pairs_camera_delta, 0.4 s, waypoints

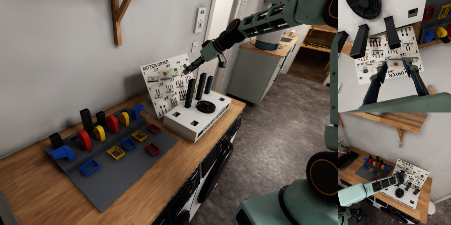R 108 -223 881, -57 35 74, -62 42 -67, 52. Base. Camera 604, 9 -81 -58

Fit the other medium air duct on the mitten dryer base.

position x=-128 y=+43 z=-67 rotation rx=-0.7 ry=-0.3 rz=-0.7 | base forward=+0 left=+0 turn_left=+0.0
